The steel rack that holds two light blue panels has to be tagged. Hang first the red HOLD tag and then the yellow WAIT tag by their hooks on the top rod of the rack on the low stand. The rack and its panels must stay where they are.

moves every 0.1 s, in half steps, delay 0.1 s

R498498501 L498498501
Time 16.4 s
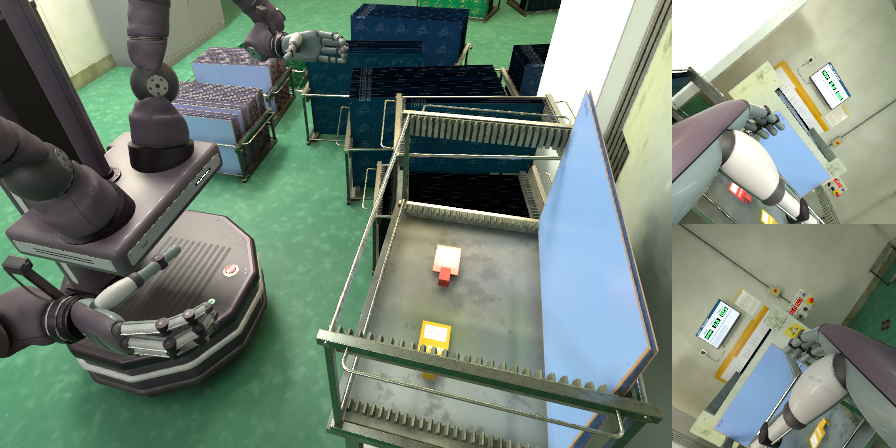C543 R443611344584490553553497415114t515476637i521609641m504609641r487610636l472611618e351545370 L480600507525493403404507474114t515524637i521391641m504391641r487390636l472389618e391536547

Lm500502500
Li498500500m500520499r500512501l500503502
Li496500500m500552482r501549491l498528508
Li495500500m502564459r502570464l501567494
Li496500500m503546445r503556438l505573459
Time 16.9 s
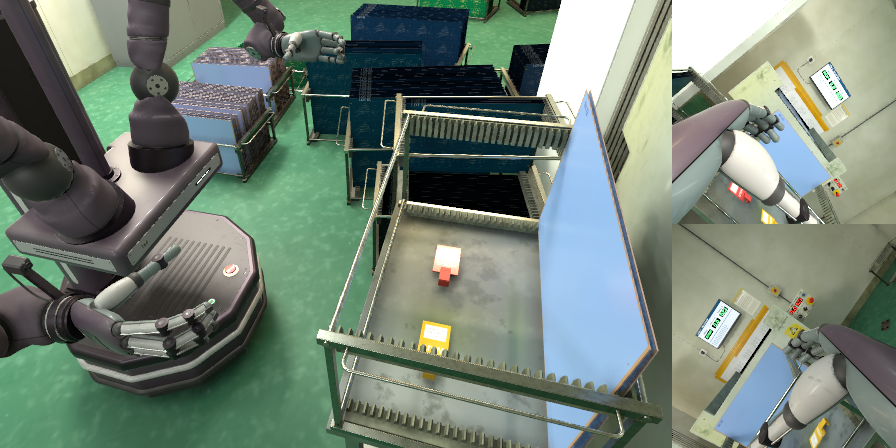C543 R443611344584490553553497415114t515476637i521609641m504609641r487610636l472611618e351545370 L480600507525493403404507475097t515524637i518391641m504434629r488428631l471411625e391536547

Lr502525453l506540441
Lr502504476l504509459
Lm500500496r501500492l502498483
Ll501499494
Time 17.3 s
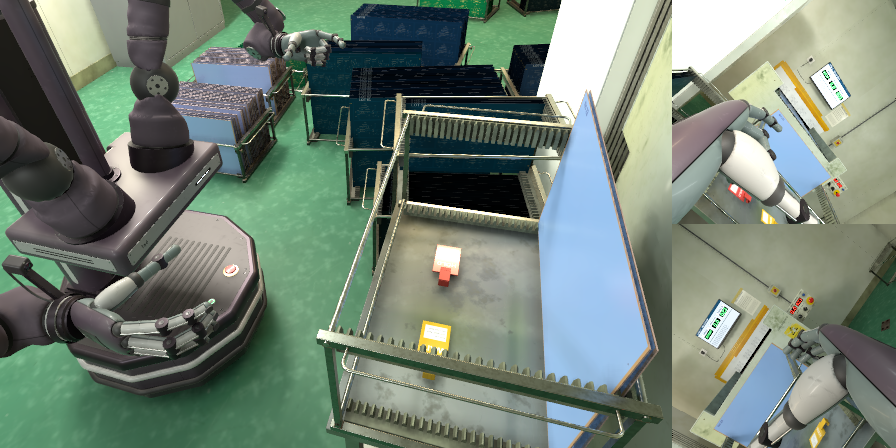C543 R443611344584490553553497415114t515476637i521609641m504609641r487610636l472611618e351545370 L480600507525493403404507474082t515525637i515391641m507465581r491468574l477469567e391536547

L500500500m500500499r500500498
L503506497501500502500
L508514493500502506500
L514524486501504513500
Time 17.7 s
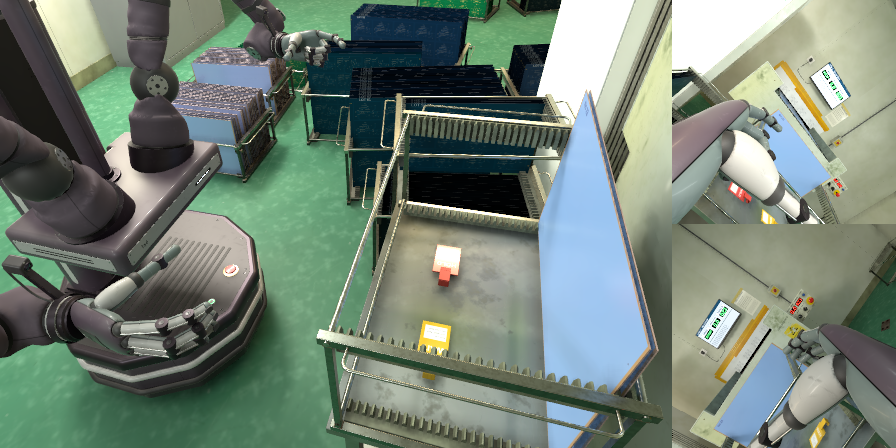C543 R443611344584490553553497415114t515476637i521609641m504609641r487610636l472611618e351545370 L480600507525493403404507474082t515525637i515391641m507465580r491468571l478468563e391536547

L520536479502504521500
L525550471502506527500
L530562462504506533500
L535574456506506538500
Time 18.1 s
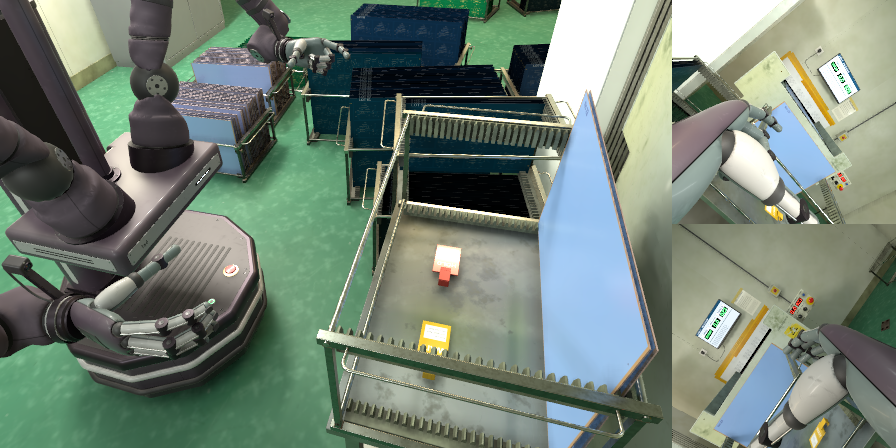C543 R443611344584490553553497415114t515476637i521609641m504609641r487610636l472611618e351545370 L483605504523495403403498477082t515525637i515391641m507465580r491468571l478468563e394537548

L538586449508506542500
L538596442512504547500
L537606436515504550500
L535614430518502553500
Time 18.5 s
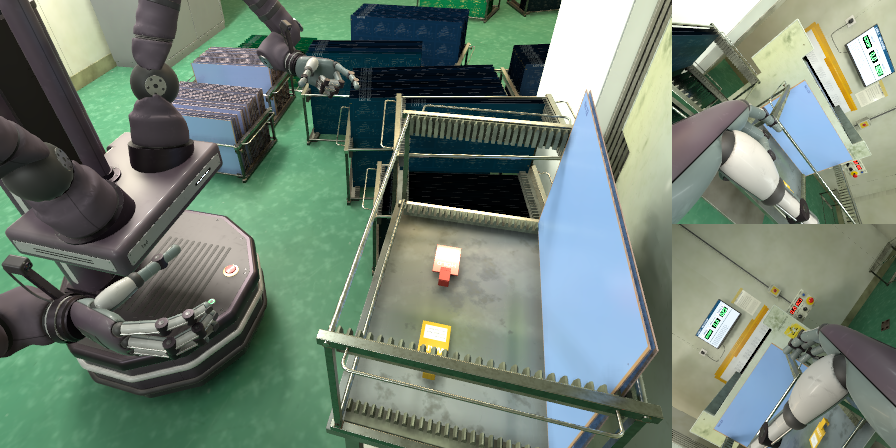C543 R443611344584490553553497415114t515476637i521609641m504609641r487610636l472611618e351545370 L489621495519505402405475480082t515525637i515391641m507465580r491468571l478468563e405541549

L532620428522500551500
L529626424527498552500
L526628423530496550500
L522628423534494549500
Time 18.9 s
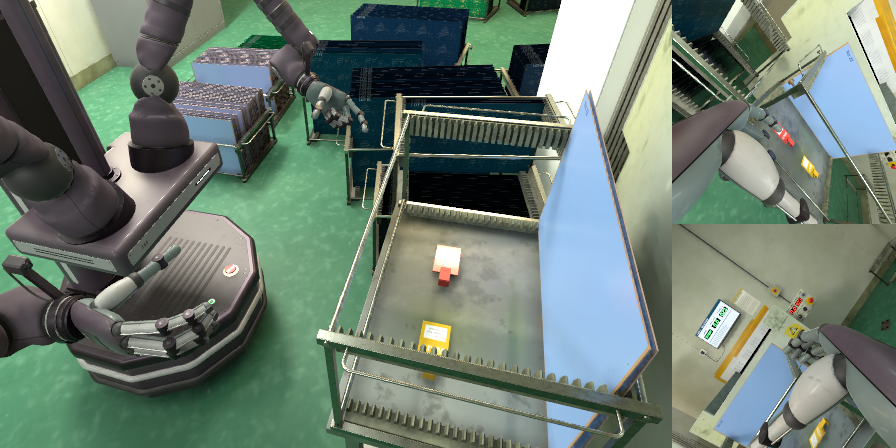C543 R443611344584490553553497415114t515476637i521609641m504609641r487610636l472611618e351545370 L494638485515519403414454478082t515525637i515391641m507465580r491468571l478468563e414545548

L518626424538490543500
L517620427542486537500
L514614430545484532500
L513606433546480525500e578542435
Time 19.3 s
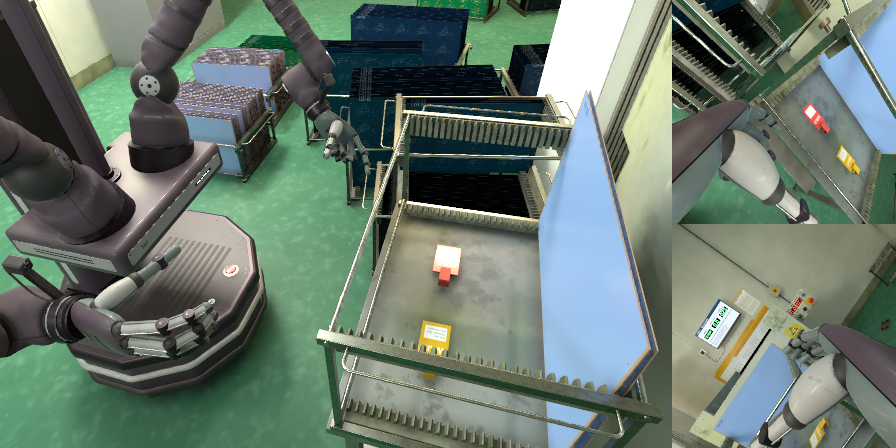C543 R443611344584490553553497415114t515476637i521609641m504609641r487610636l472611618e351545370 L497660473512540409428440464082t515525637i515391641m507465580r491468571l478468563e427550542

L511596435546478519500e576544430
L511582435545476510500e571546423
L512568437544474502500e563546413
L510554438543474496500e556546407
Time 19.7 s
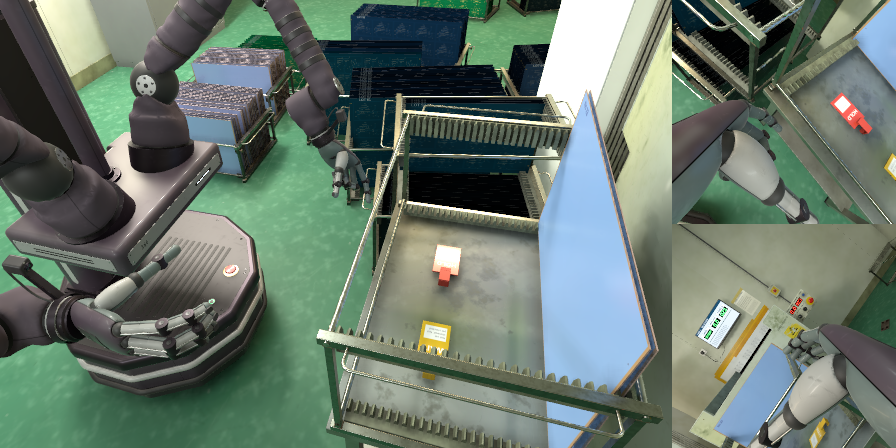C543 R443611344584490553553497415114t515476637i521609641m504609641r487610636l472611618e351545370 L499679463516564425442444441082t515525637i515391641m507465580r491468570l478468563e442559529

L508542439541474490500e548546404
L505528440538474483500e543546402
L503518441534474478500e535546403
L499506442530474473500e529544403
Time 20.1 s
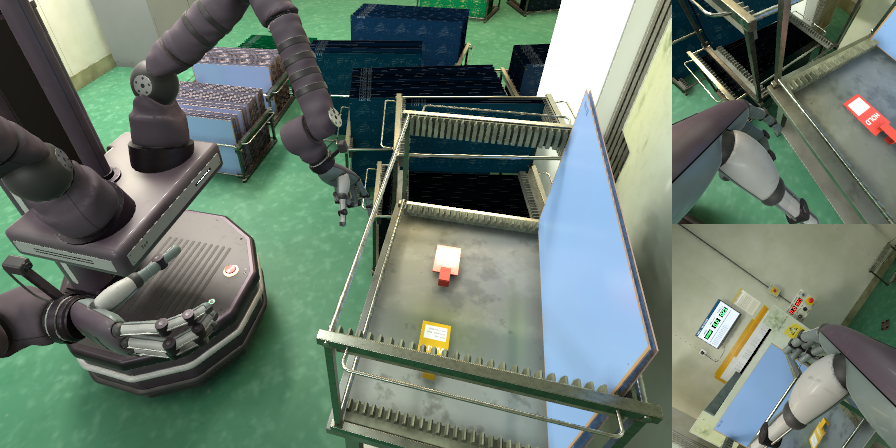C543 R443612344584490553553497415114t515476637i521609641m504609641r487610636l472611618e351545370 L501686455526577441448460424082t515525637i515391641m507465580r491468570l478468563e447564518

L495498444525476471500e521544406
L492490445523478470500e515542411
L489486449518480469500e510540415
L486482452514482471500e504534421
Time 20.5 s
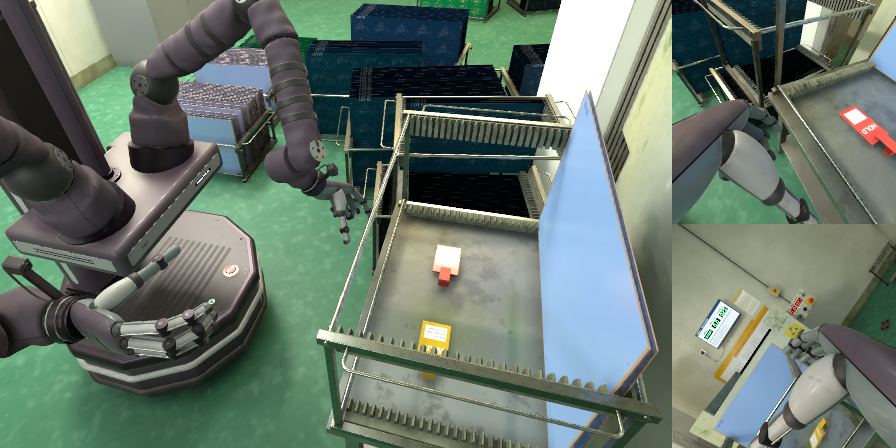C543 R443612344584490553553497415114t515476637i521609641m504609641r487610636l472611618e351545370 L502687446546579459455481413082t515525637i515391641m507465580r491468570l478468563e451572500

L483480455513484472500e502532428
L482478460509486473500e499530436
L482480466508488476500e498528445
L485480473507490478500e498524456
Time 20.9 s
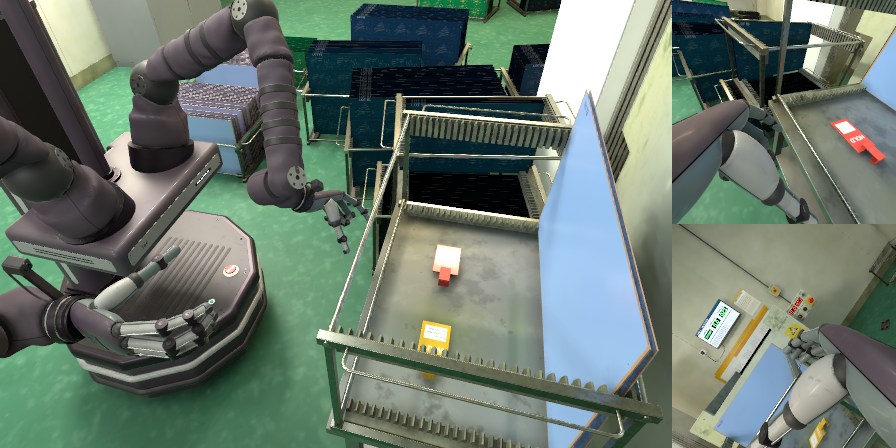C543 R443612344584490553553497415114t515476637i521609641m504609641r487610636l472611618e351545370 L500684440559574468460493408082t515525637i515391641m507465580r491468570l478468563e451576492

L485484478504494483500
L487486484503496486500
L492492490
L497496497500498496500
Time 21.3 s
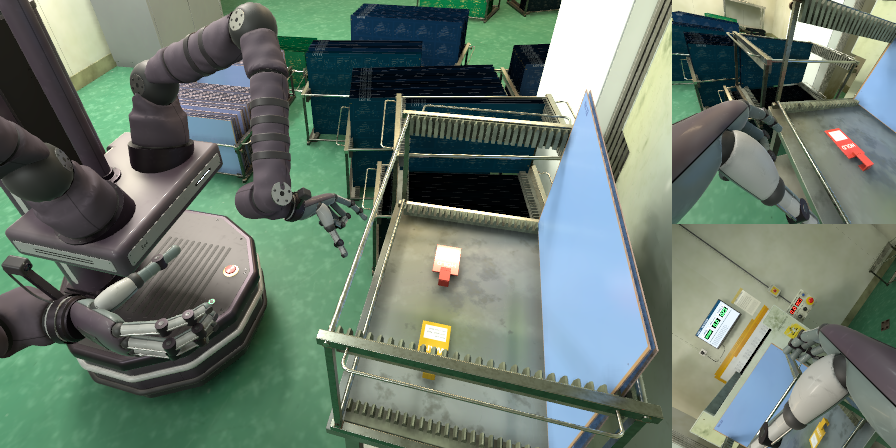C543 R443612344584490553553497415114t515476637i521609641m504609641r487610636l472611618e351545370 L498681436568568473464499407082t515525637i515391641m507465580r491468570l478468563e451579485

hold
L498498501
hold
L498498501
hold
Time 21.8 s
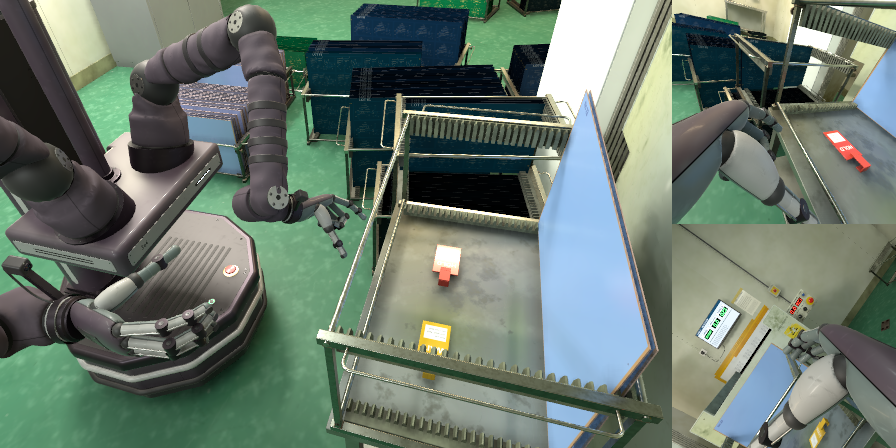C543 R443612344584490553553497415114t515476637i521609641m504609641r487610636l472611618e351545370 L498681436569567474465500406082t515525637i515391641m507465580r491468570l478468563e450579484

hold
hold
L499498503
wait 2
L503498501t500499500i500501500
L518502497t500489502i500512500
L539506491t500486502
L566514483t500485502i500511500
L589518474i500512500
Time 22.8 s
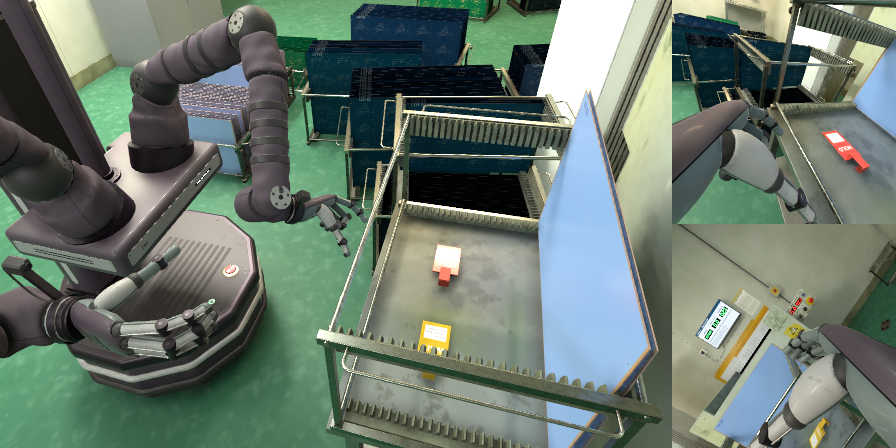C543 R443612344584490553553497415114t515476637i521609641m504609641r487610636l472611618e351545370 L500681435569567474465500406068t515516639i515401641m507465580r491468570l478468563e451580484

L610522468i500512500
L624526465i500512500
L632530464t500496498i500511500
L632534464t500491499i500505500
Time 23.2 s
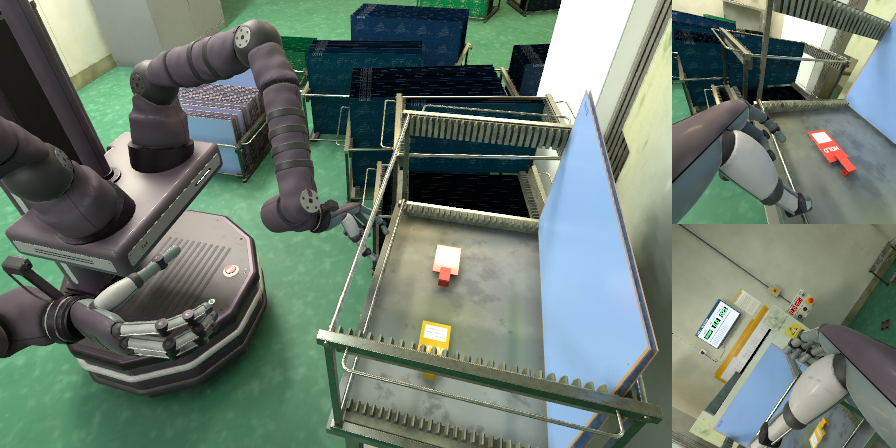C543 R443612344584490553553497415114t515476637i521609641m504609641r487610636l472611618e351545370 L516685430569567474465500406051t515506640i515416641m507465580r491468570l478468563e453587482

L624542467t500490500i500504500
L614546468t500498500i500505499
L599544474t500487500i501519496m500500497r500499497l500500497
L586536477t500498500i500499500m499500500r500500499l500501500
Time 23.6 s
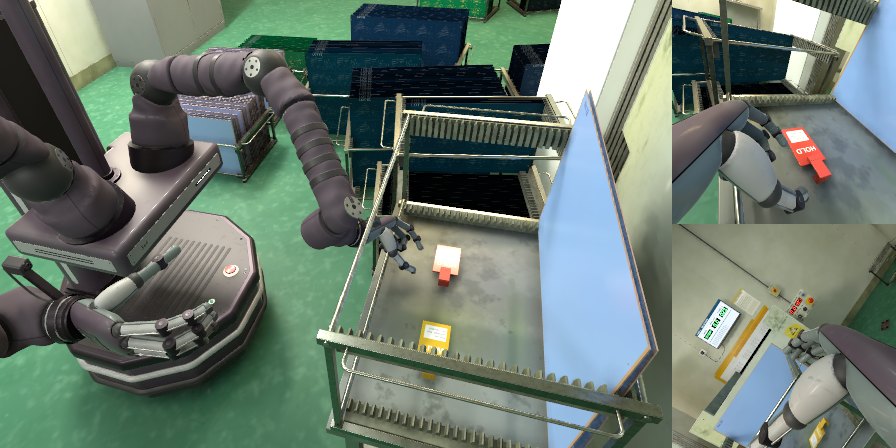C543 R443612344584490553553497415114t515476637i521609641m504609641r487610636l472611618e351545370 L538692424569568474465500406037t515497640i515426640m507465580r491468570l478468563e455605476

L568524482t500499500m500500501r500500501
L552516486t500502500l500500501
L533508491
hold
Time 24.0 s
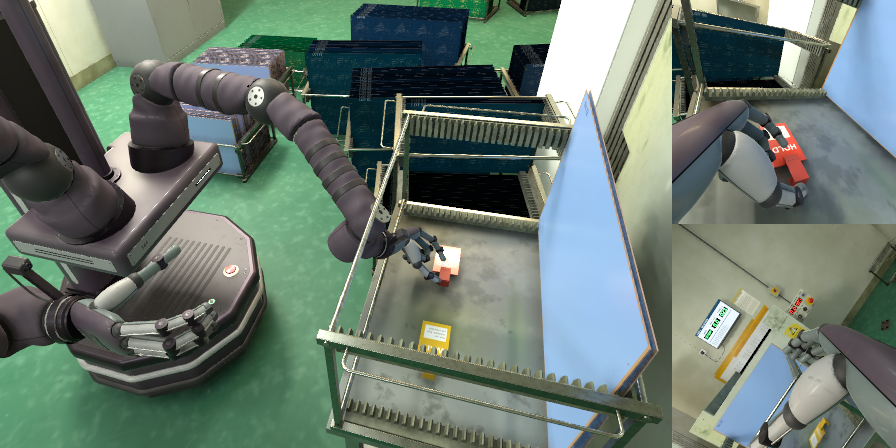C543 R443612344584490553553497415114t515476637i521609641m504609641r487610636l472611618e351545370 L549697421569568474465500406034t515493640i515423640m507465580r491468570l478469563e454616472

hold
hold
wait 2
L498502501
L498506501
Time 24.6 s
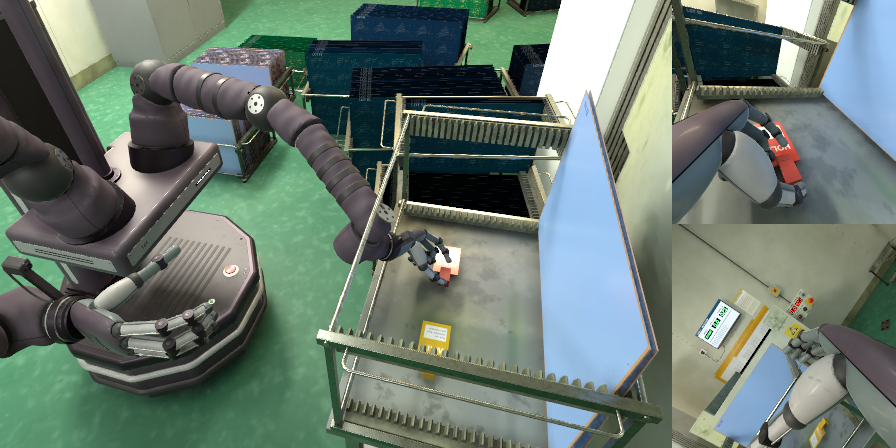C543 R443612344584490553553497415114t515476637i521609641m504609641r487610636l472611618e351545370 L550697420569567474465500406033t515493640i515423640m507465580r491468570l478468562e454617471

L498508501
L500510500
L500508500
L498510501
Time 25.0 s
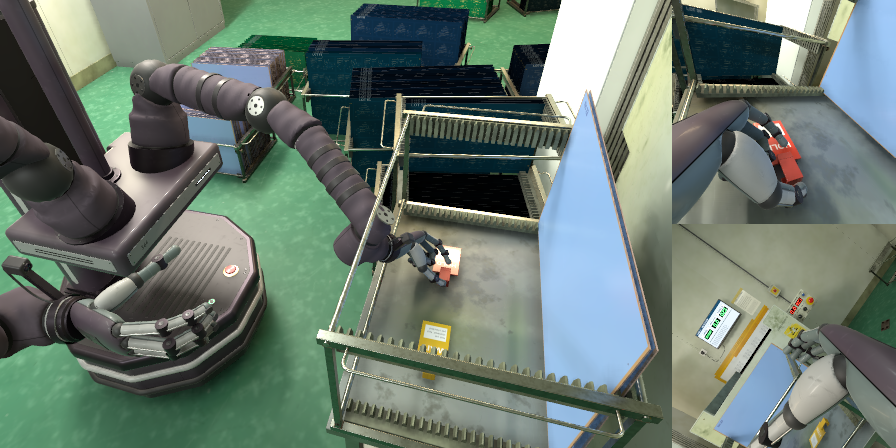C543 R443612344584490553553497415114t515476637i521609641m504609641r487610636l472611618e351545370 L550698420569567474465500406033t515493640i515423640m507465580r491468570l478468562e454618471

L498510501
L499510503
L499510503
L499510503
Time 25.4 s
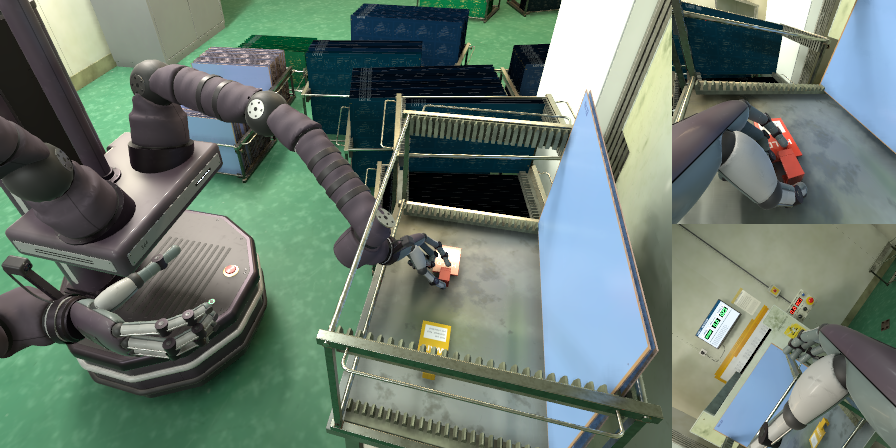C543 R443612344584490553553497415114t515476637i521609641m504609641r487610636l472611618e351545370 L550700420569567474465500406033t515493640i515423640m507465580r491468570l478468562e453619471

L498498501
hold
Li499499501
hold
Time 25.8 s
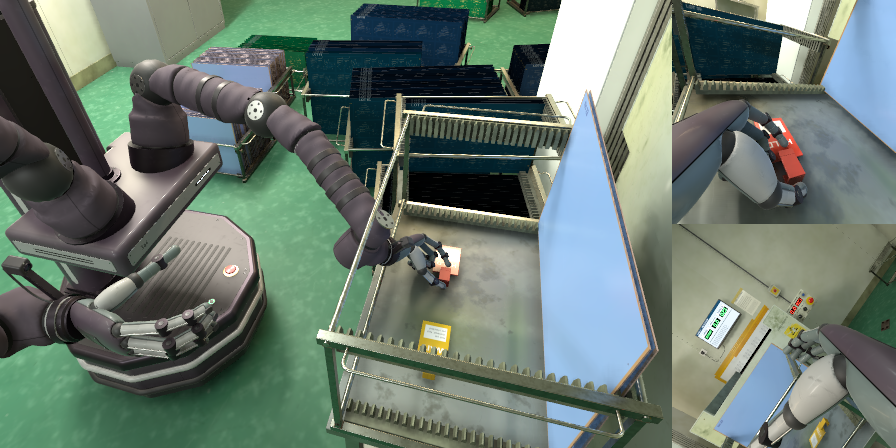C543 R443612344584490553553497415114t515476637i521609641m504609641r487610636l472611618e351545370 L550700420569567474465500406033t515493640i515423640m507465580r491468570l478468562e453619470

hold
hold
Lt500495500i500505500
hold
Li500505500
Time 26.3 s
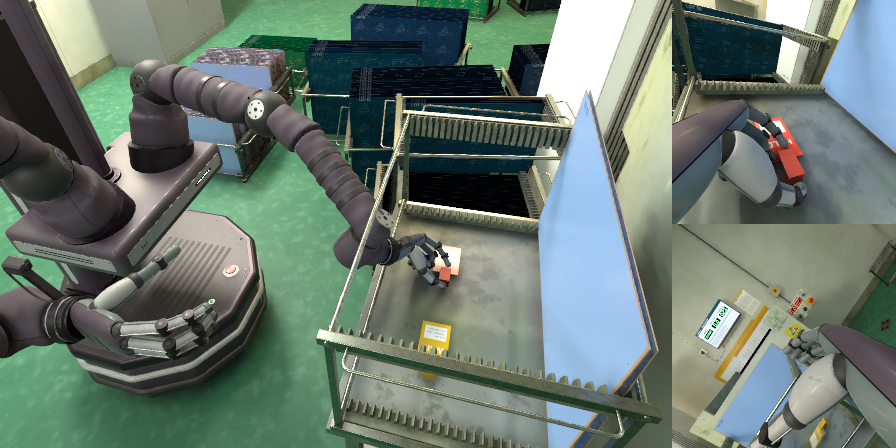C543 R443612344584490553553497415114t515476637i521609641m504609641r487610636l472611618e351545370 L550700420569567474465500406030t515490640i515425641m507465580r491468570l478468562e453619470

Lt500502500i500506500
Lt500503500
Li500506500
Li500506500
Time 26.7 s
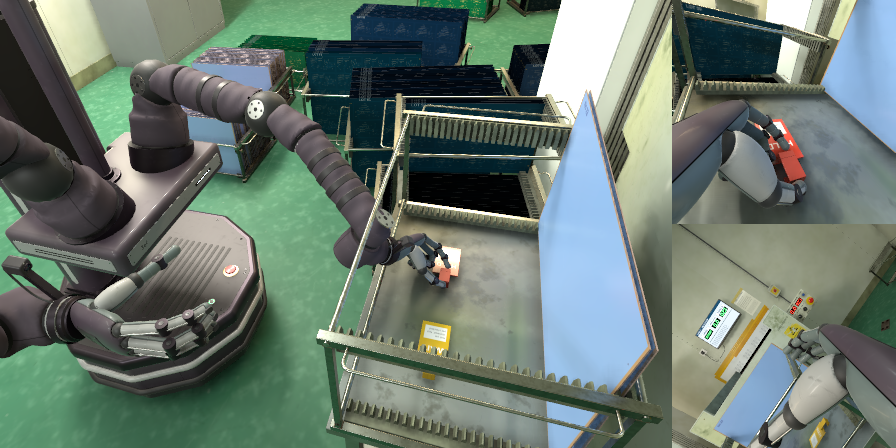C543 R443612344584490553553497415114t515476637i521609641m504609641r487610636l472611618e351545370 L550700420569567474465500406028t515491640i516430641m507465580r491468570l478468562e453619471

Li499506500
Li499506500
Lt500498499i500502499
Lt500493499i500504498m500500499r500500499
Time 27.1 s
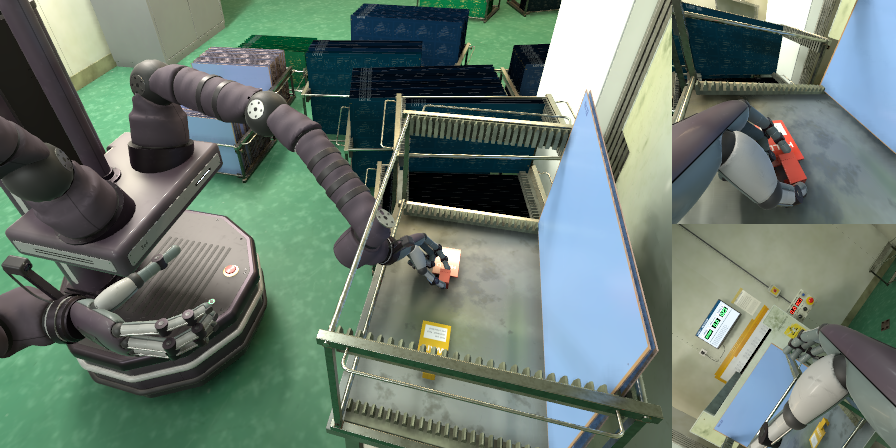C543 R443612344584490553553497415114t515476637i521609641m504609641r487610636l472611618e351545370 L550700420569567474465500406027t515492640i515436641m507465580r491468570l478468562e453619471

Lt500489499i500508497m500500496r500500496l500500497
Lt500489499i500510497
Lm500500496r500500496l500500497
Lm500500496r500499496l500499497
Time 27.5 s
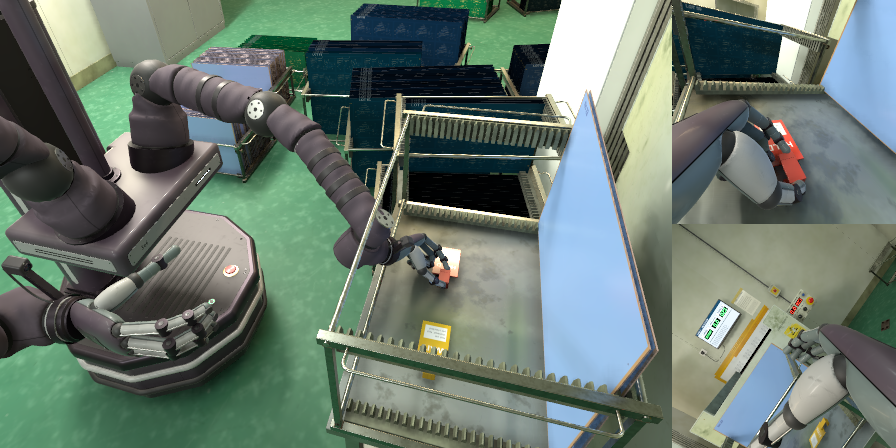C543 R443612344584490553553497415114t515476637i521609641m504609641r487610636l472611618e351545370 L550700420569567474465500406024t515490639i515436640m507465576r491468567l478468560e453619470

Lm500500496l500499497
Lm500500496r500499497l500499497
Lm500500496r500499497l500499497
hold
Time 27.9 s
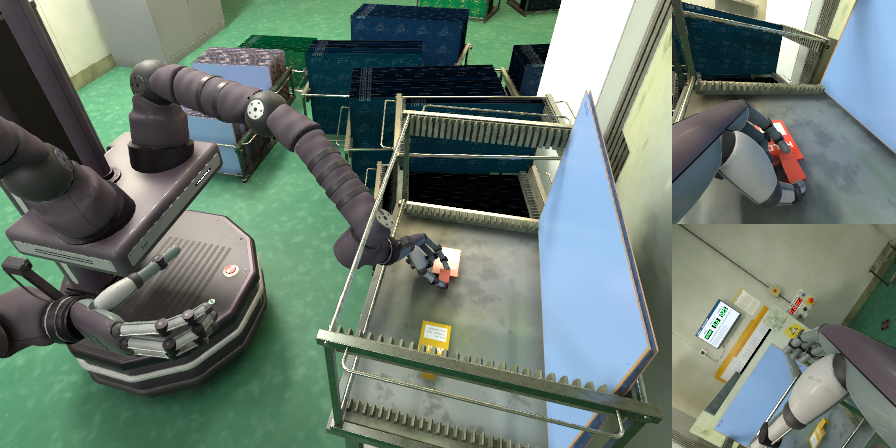C543 R443612344584490553553497415114t515476637i521609641m504609641r487610636l472611618e351545370 L550700420569567474465500406024t515490640i515436640m507465571r491466562l478467556e453619470

L495492504m500499497r500499497l500499497
L486480508
L468466512m500499498r499499498l499499498
L446452517t500493500i501508498m500498498r499498498l499498499
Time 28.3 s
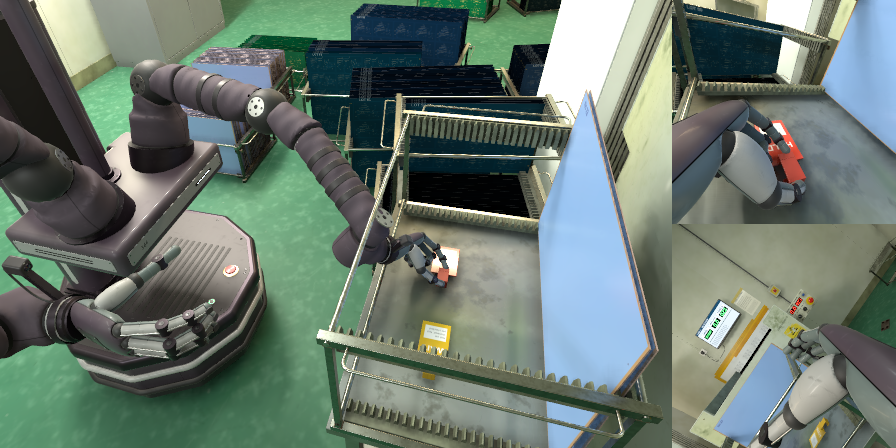C543 R443612344584490553553497415114t515476637i521609641m504609641r487610636l472611618e351545370 L548698421569567474465500406025t515490639i514436640m507464567r491465559l477466552e454616472

L420442525497498499500t500496500i501505499m500499500r500499500l500499501
L393438533497496499500t500495500i501507499m500500501r500500501l500500502
L370440540494494496500t500493499i501508498
L356446543490490495500t500492499i501509497
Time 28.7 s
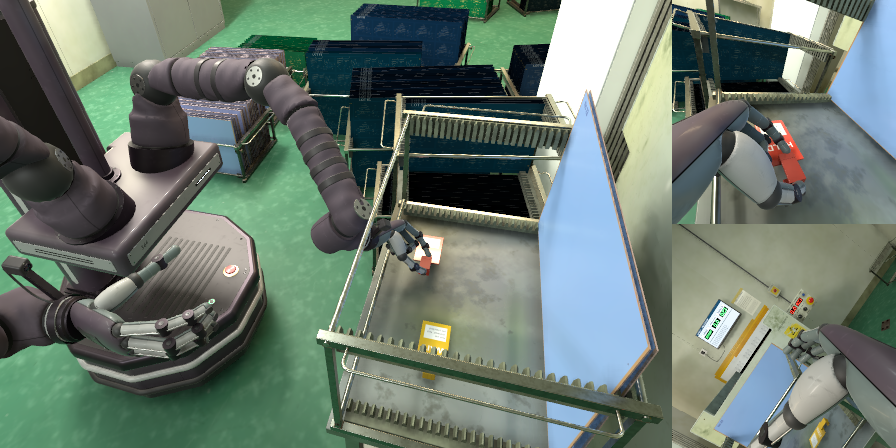C543 R443612344584490553553497415114t515476637i521609641m504609641r487610636l472611618e351545370 L537690424570566474465499406026t515490640i515436641m507463567r491464559l477465553e455603476

L350452545484486491500t500491499i501509497m500500499r500500499l500500499
L348456546479480489500t500490499i501510497
L367454543470472484500
L396448541462464478500i501509497
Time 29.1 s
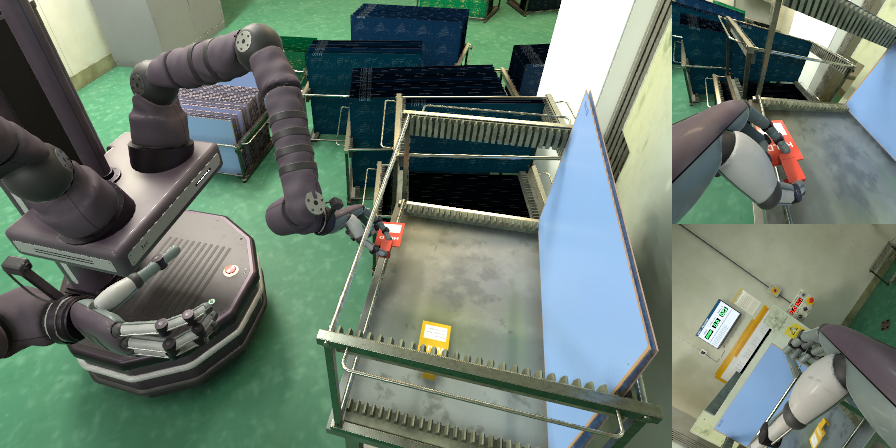C543 R443611344584490553553497415114t515476637i521609641m504609641r487610636l472611618e351545370 L511682432576559473474490404025t514490640i515437641m507463566r491464558l477465553e452585482

L428444536453458473500
L453442529448454471500
L469442525445452470500
L476442522445450470500
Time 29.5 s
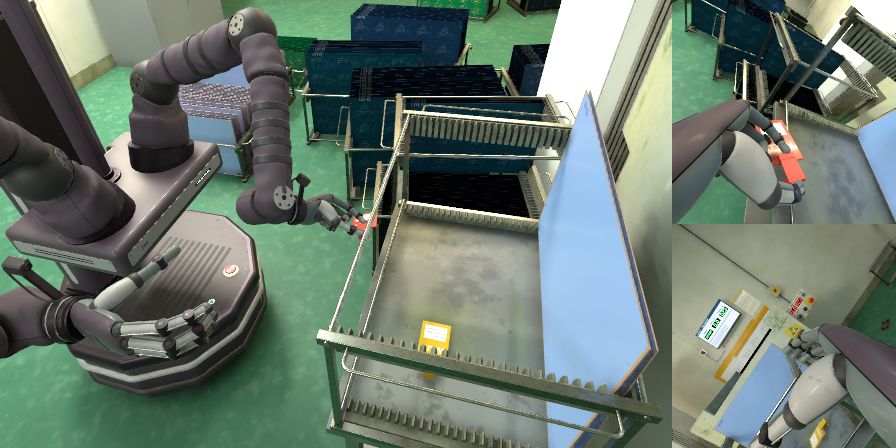C543 R443612344584490553553497415114t515476637i521609641m504609641r487610636l472611618e351545370 L502672437589541479493467406025t514490640i515436641m507463566r491464558l477465553e450580484

L478442521445452470500
L480442521445452470500
L485440521445452470500
L490438519445452470500e499484520
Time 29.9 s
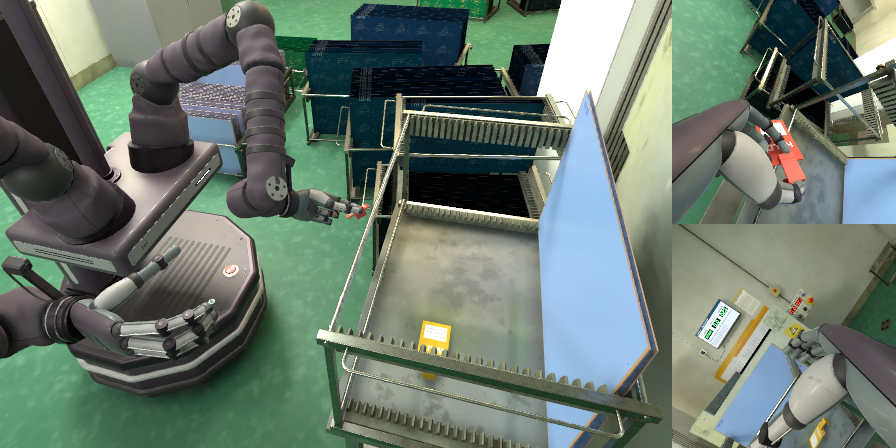C543 R443612344584490553553497415114t515476637i521609641m504609641r487610636l472611618e351545370 L500663441597524492507444418025t514490640i515436641m507463566r491464558l477465553e450577485

L498434518446452472500
L507428517446452472500
L515424516445452470500t501494499i501507498
L521422515445452470500t501497500i501504499m500500502r500500502l500500501
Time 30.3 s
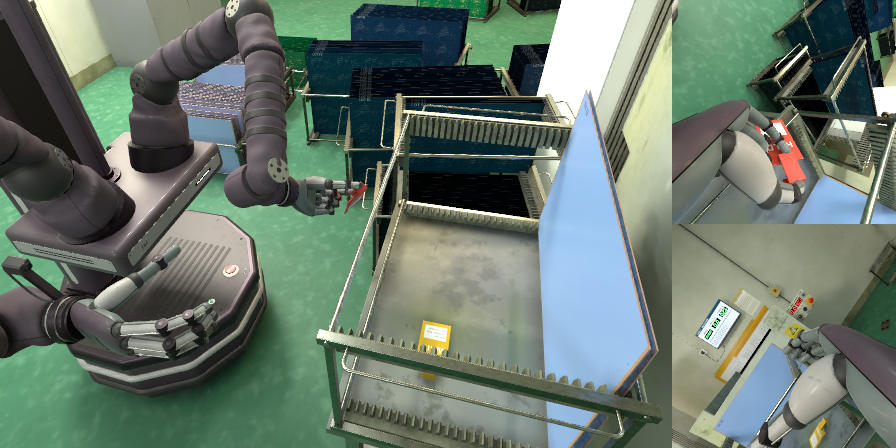C543 R443612344584490553553497415114t515476637i521609641m504609641r487610636l472611618e351545370 L500651445598508517516418445025t514490639i515436641m507463566r491464558l477465553e449573489

L523422515448454471500m500501503r500501503l500501502
L525424514450458472500m500501504r500501503l500501503
L525434510456462474500i500505499r500501503
L528444506462466478500
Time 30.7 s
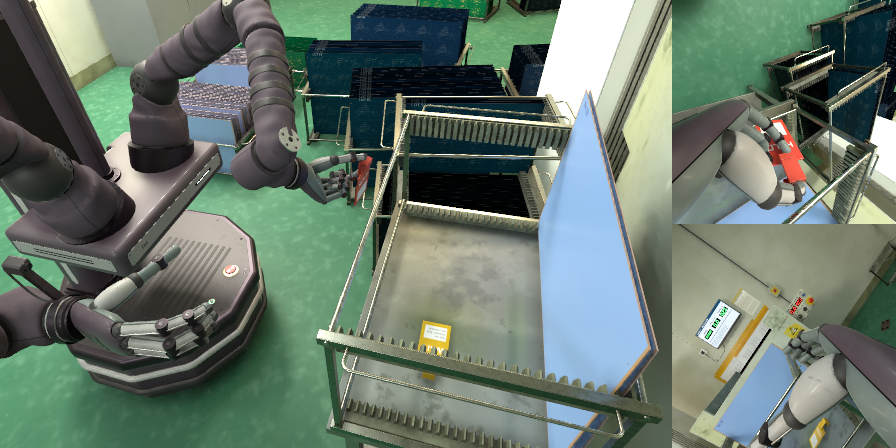C543 R443612344584490553553497415114t515476637i521609641m504609641r487610636l472611618e351545370 L504639448592501539512404473025t515490640i515436641m507464570r491465561l477466555e448569493

L532462500469472482500
L538476494475480486500
L531488492483488489500
L521494494492494495500
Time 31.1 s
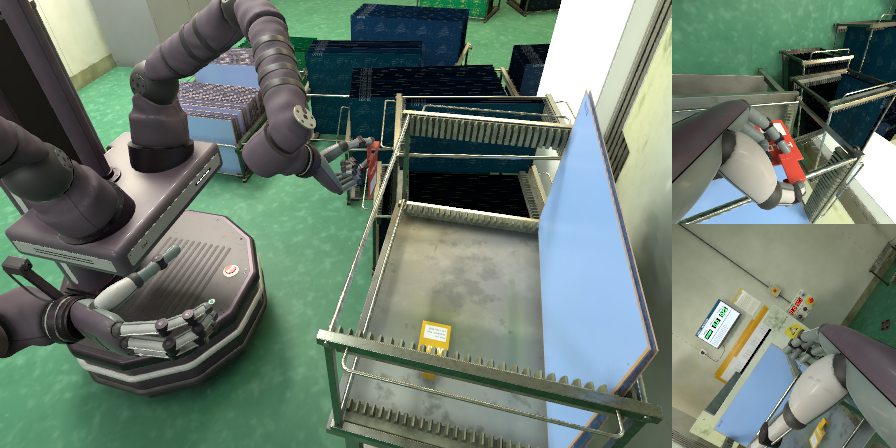C543 R443612344584490553553497415114t515476637i521609641m504609641r487610636l472611618e351545370 L508634448587500550507401489025t515491640i515436641m507464571r491466563l477466556e448569493

hold
hold
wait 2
L501498502
L506498500500498500500
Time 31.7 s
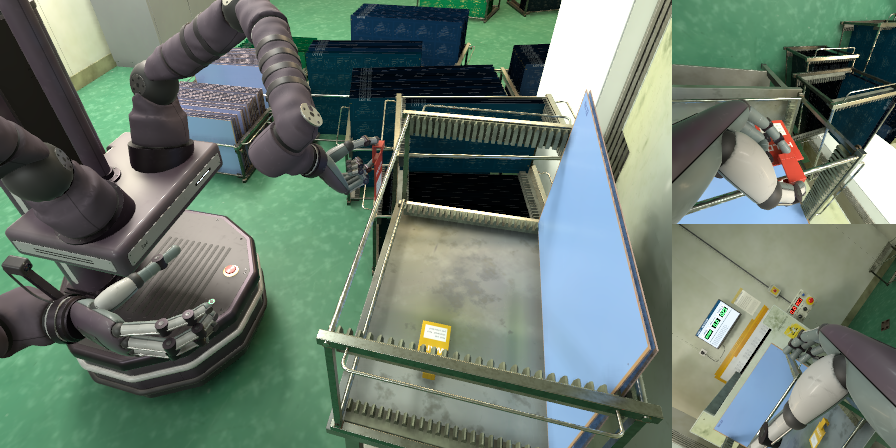C543 R443612344584490553553497415114t515476637i521609641m504609641r487610636l472611618e351545370 L510634447586500552505401491025t515491640i515436641m507464571r491466563l477466556e448570492

L511498500
L513500499498496501500
L513500499
L513498499
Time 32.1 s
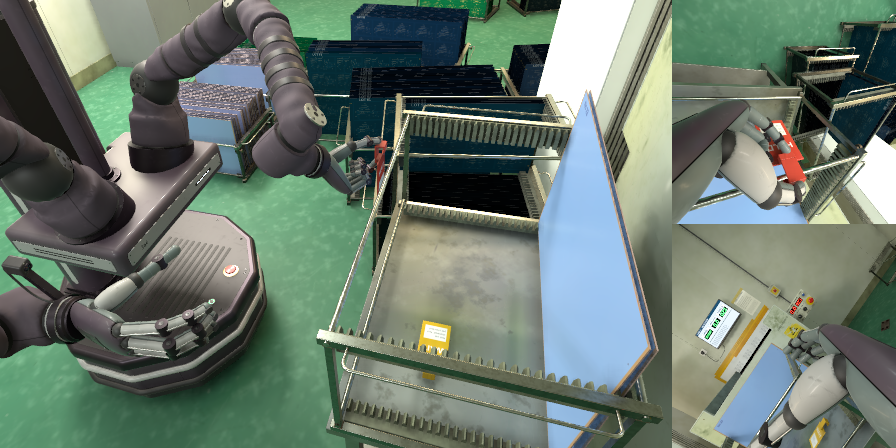C543 R443612344584490553553497415114t515476637i521609641m504609641r487610636l472611618e351545370 L512634447585500553506401491025t515491640i515436641m507464571r491466563l477466556e449571491

L514498499500498500500
L514498497
L514498497
L512498498
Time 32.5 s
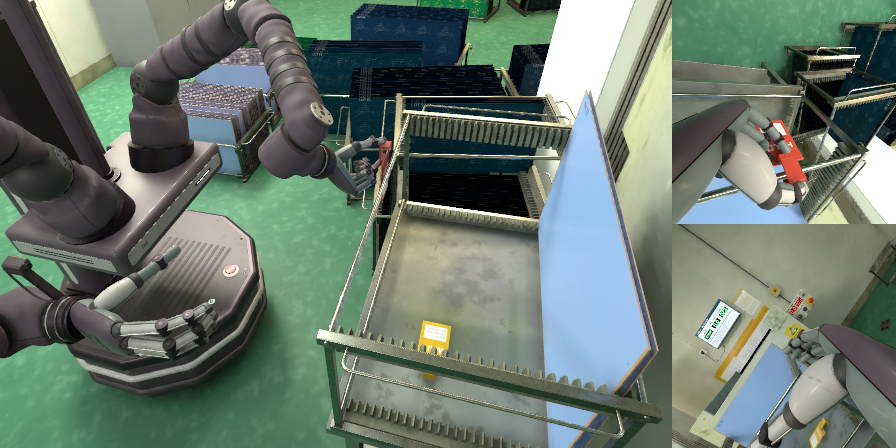C543 R443612344584490553553497415114t515476637i521609641m504609641r487610636l472611618e351545370 L514634446584501554506401491025t515491640i515436641m507464571r491466563l477466556e449572490

L513498499
L513498499
L512498498
L512500498
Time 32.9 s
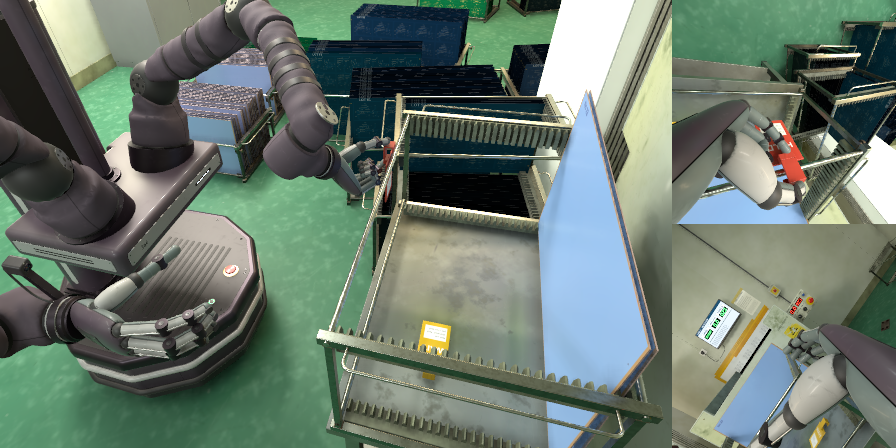C543 R443612344584490553553497415114t515476637i521609641m504609641r487610636l472611618e351545370 L516634446584501554506401491025t515491640i515436641m507464571r491466563l477466556e449573490

L510502498
L506506500
L503510501
L501512502
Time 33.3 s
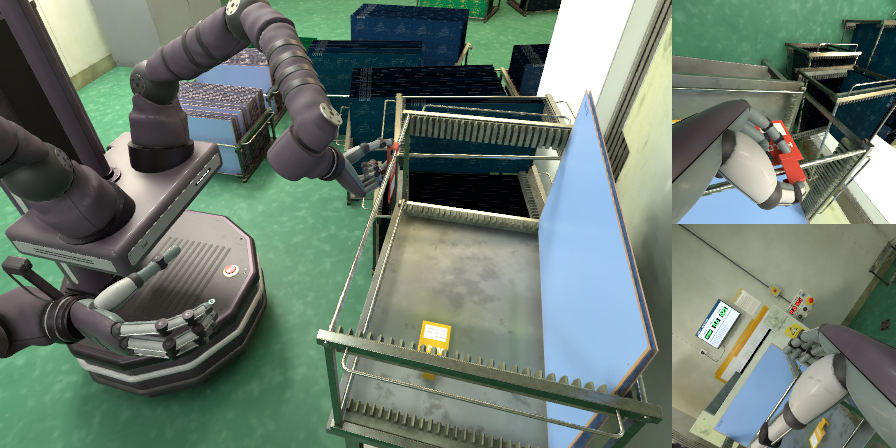C543 R443612344584490553553497415114t515476637i521609641m504609641r487610636l472611618e351545370 L518635446584500554506401491025t515491640i515436641m507464571r491466563l477466556e450574489

L501512502t499496500m500500501l501501501
L500512500
L498510501
hold
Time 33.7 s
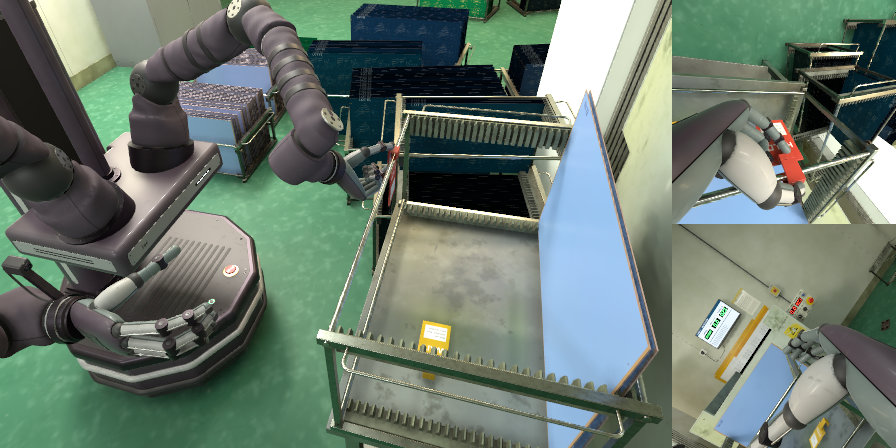C543 R443612344584490553553497415114t515476637i521609641m504609641r487610636l472611618e351545370 L518637445584500554506401491026t514491640i515436641m507464571r491466563l478467557e450575489

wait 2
Lt501495500
Lt500498500i500502500
Lt500501500i500499500
Lt500503500i500498500
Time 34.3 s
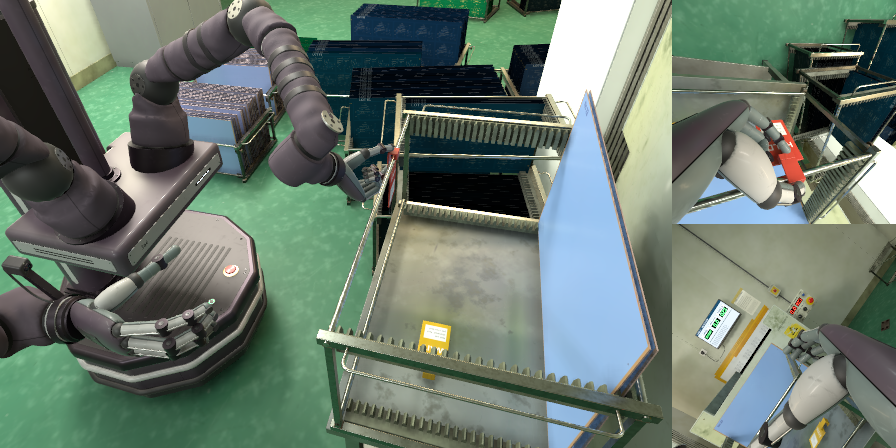C543 R443612344584490553553497415114t515476637i521609641m504609641r487610636l472611618e351545370 L518637445584500554506401491026t514491640i515435641m507464571r491466563l478467557e450575488

Lt500505500i500496500
Lt500506500i500488500m500500503r500501502l500501502
Lt501501500m500501505r500502505l500501504
Lt501497500m500501506r500502505l500501504
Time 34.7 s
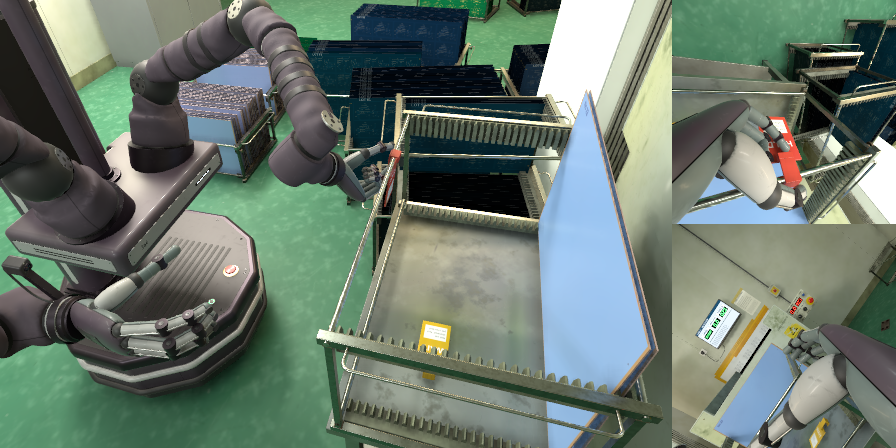C543 R443612344584490553553497415114t515476637i521609641m504609641r487610636l472611618e351545370 L518637445584500554506401491036t514497640i515426641m507464573r491466564l478467558e450575488

Li501499500m500501504r501501504l500501503
L501494502m500500503r501500503
L499488503r500500502l500500501
L495486504
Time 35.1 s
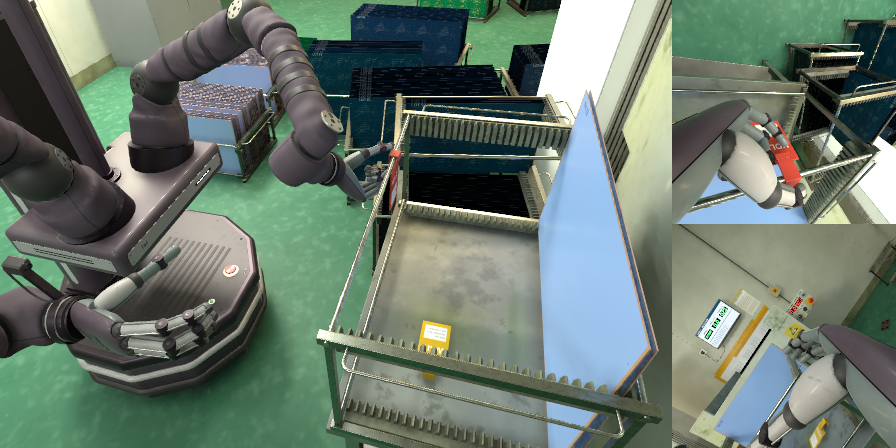C543 R443612344584490553553497415114t515476637i521609641m504609641r487610636l472611618e351545370 L518637445584500554506401491034t515493640i515423641m507465579r492468570l478469562e450575489

L487490505l500500501
L471494509
L455498516
L436498529500504500500
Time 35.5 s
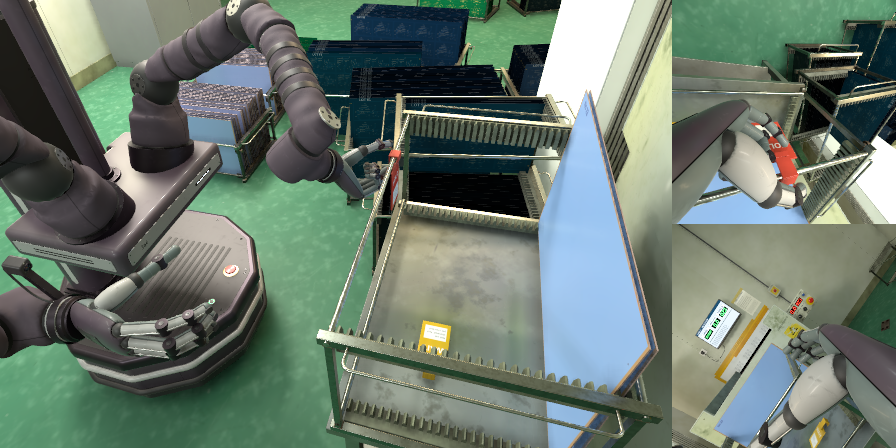C543 R443612344584490553553497415114t515476637i521609641m504609641r487610636l472611618e351545370 L516636446584501554506401491034t515493640i516423641m507465579r491468570l478469563e449573490

L423498549500512500500e488456558
L428498569500522500500
L445498584498532501500
L463498592498538501500
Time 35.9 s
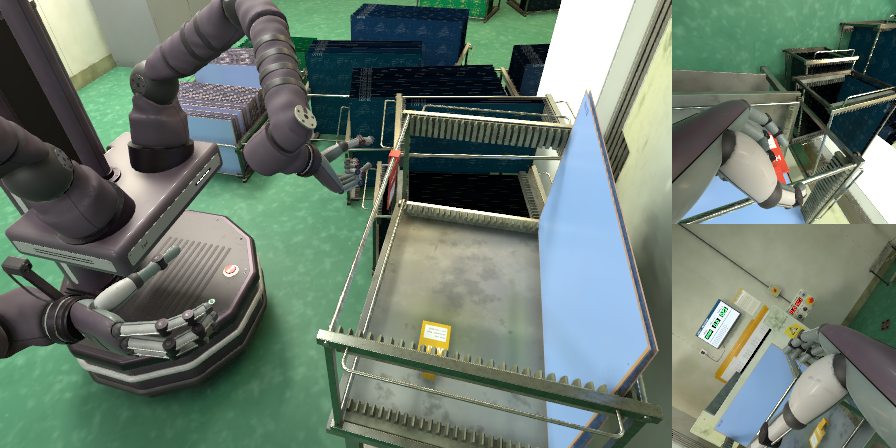C543 R443612344584490553553497415114t515476637i521609641m504609641r487610636l472611618e351545370 L505636453588500547505401491034t515493640i516423641m507465579r491468570l478469563e447565501

L475498596498540501500
L481498589500538500500
L486500580500534500500
L487500567501530502500
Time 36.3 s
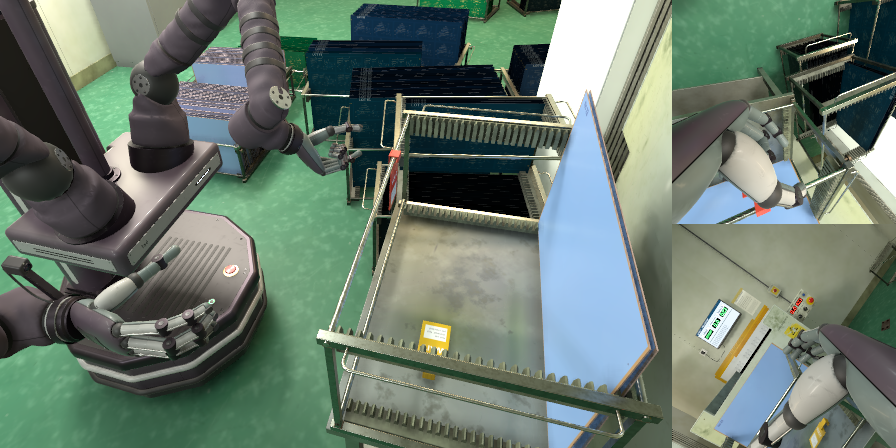C543 R443611344584490553553497415114t515476637i521609641m504609641r487610636l472611618e351545370 L502636466596500527503400491034t515493640i516423641m507465579r491468570l478469563e439555518

L491500555501524502500
L492498540501518502500
L496498523500510500500
hold
